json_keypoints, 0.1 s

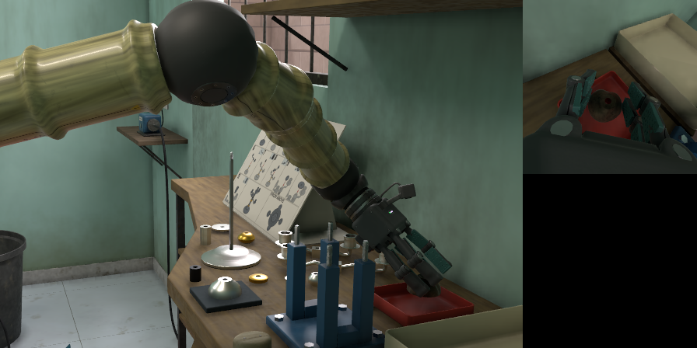R 966 -307 884, 46 -61 -64, -80 -61 0, 56. Camera 282 -1122 1259, 41 89 -20, 91 -41 1
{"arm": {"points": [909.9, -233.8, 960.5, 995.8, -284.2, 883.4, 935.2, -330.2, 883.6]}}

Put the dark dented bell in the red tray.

{"arm": {"points": [908.9, -233.2, 941.2, 992.9, -284.8, 864.3, 937.2, -327.7, 864.3]}}
